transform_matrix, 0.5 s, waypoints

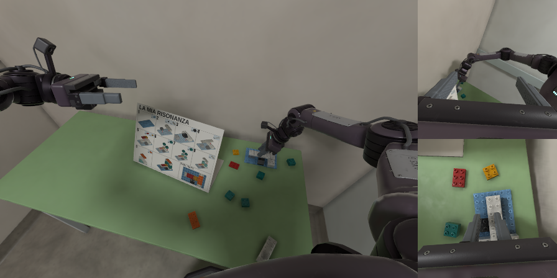R 566 -408 72, 21 33 -92, 84 -54 0, 25. L 537 68 517, -21 -98 -7, -94 18 30, 110. Base. Head -16 48. Camera 134 -24 751, 64 -18 -75, -28 -96 0
right matrix: 0.497 0.842 0.209 0.566 0.773 -0.540 0.334 -0.408 0.394 -0.004 -0.919 0.072; gripper: 0.025
left matrix: 0.277 -0.938 -0.209 0.537 -0.129 0.179 -0.975 0.068 0.952 0.297 -0.071 0.517; gripper: 0.110
base: 0.000 0.000 0.000
head: -0.279 0.839

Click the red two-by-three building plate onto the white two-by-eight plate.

right matrix: 0.600 0.750 0.277 0.554 0.679 -0.661 0.318 -0.299 0.422 -0.002 -0.907 0.063; gripper: 0.062
left matrix: 0.276 -0.938 -0.208 0.536 -0.127 0.179 -0.976 0.069 0.953 0.295 -0.070 0.517
